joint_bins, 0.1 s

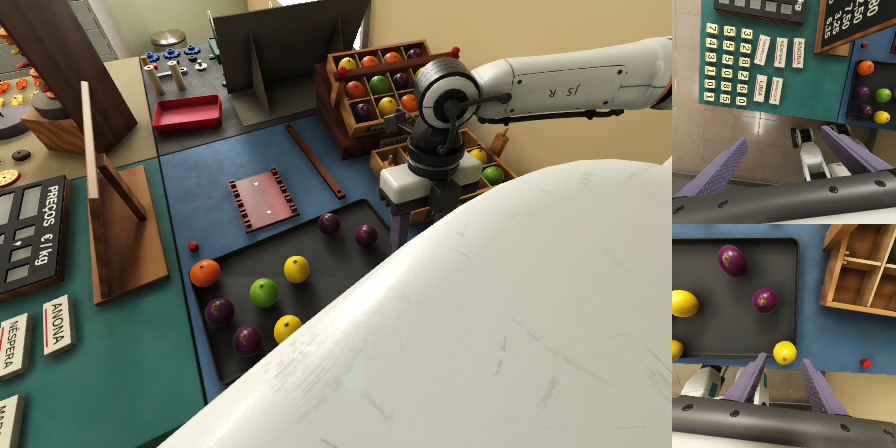R joints 71 91 -81 136 -88 86 66, 245 -339 79, -16 6 -99, -37 -93 0, 60. L joints 128 58 -104 117 117 -98 59, 364 249 279, 0 0 -100, 0 -100 0, 128. Torso joints 353. Base. Head -42 52. Camera 126 -50 515, 46 -41 -79, -67 -74 0

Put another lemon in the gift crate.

126 128 126 127 125 125 127 114 128 128 128 128 128 128 128 255 128 128 128 128 128 128
